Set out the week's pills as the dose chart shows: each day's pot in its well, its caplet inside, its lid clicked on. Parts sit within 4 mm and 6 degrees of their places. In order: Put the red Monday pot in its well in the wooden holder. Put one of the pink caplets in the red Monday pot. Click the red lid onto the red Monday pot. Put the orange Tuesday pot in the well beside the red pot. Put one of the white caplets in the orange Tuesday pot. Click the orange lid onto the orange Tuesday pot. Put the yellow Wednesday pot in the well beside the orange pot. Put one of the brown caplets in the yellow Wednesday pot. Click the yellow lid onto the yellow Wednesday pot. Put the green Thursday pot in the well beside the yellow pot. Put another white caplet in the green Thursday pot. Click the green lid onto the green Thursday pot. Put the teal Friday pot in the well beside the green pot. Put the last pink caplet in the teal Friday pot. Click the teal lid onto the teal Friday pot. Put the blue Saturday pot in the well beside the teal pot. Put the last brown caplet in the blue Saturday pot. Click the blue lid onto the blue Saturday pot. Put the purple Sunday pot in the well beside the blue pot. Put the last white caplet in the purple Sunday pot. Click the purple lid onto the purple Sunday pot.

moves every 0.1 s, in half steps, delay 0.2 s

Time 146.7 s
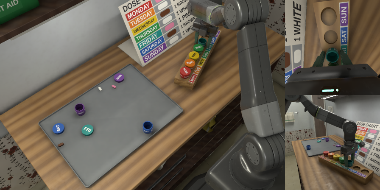C555 R569741498499600500588501453051e574633419

R484454490500508500500
R461464477500518500500
R439470464500528500500
R422482457500534500500
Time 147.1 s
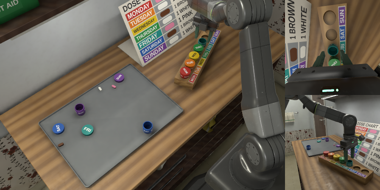C555 R566732496499600500586501449051e573628414

R417490453500538500472
R417496451500540500500
R417496453500540500500
R417498453498538501500
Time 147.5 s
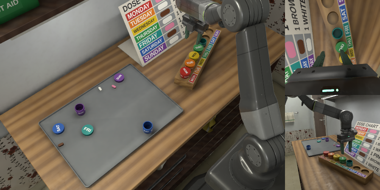C555 R547729486500600501568501426048e566625407

R417498453498538501500
R416498452500538500500
R416498452500538500500
R417500453500540500500
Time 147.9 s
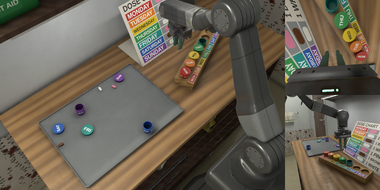C555 R529729477500600500544500410023e558624401

R420500454500540500500
R419498452501538502500
R417498453500538503500
R417498453498540501500
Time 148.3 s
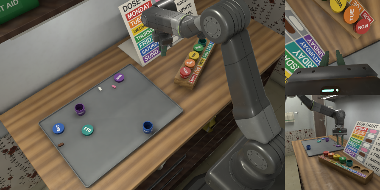C555 R514729468500600500520500402023e550624396

R418500455500540500500
R417498453500538500500
R419498452500538500500
R418500455500540500500
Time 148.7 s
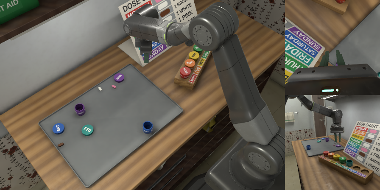C555 R494729457500600501487501401023e542626391

R418502455500540503500
R420506454500538503500
R421510455500536500500
R430520461500532500500
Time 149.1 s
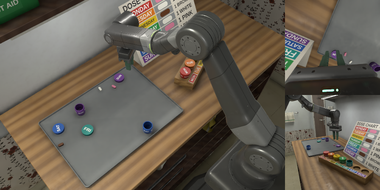C555 R478730449500600501462501407023e533630387

R445530469500528500500
R467530481500518503500
R484526490
R498514497
